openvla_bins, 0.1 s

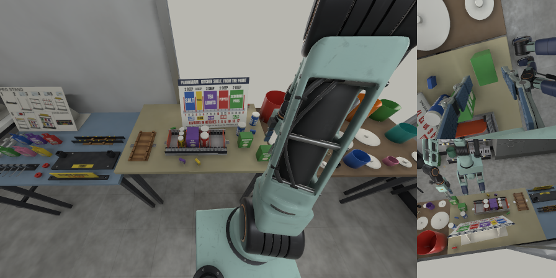R 297 25 677, 0 63 78, 2 78 -63, 64. Base. Camera 1477, 0 -62 -78

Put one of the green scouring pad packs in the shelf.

128 129 129 128 128 129 118 128 128 128
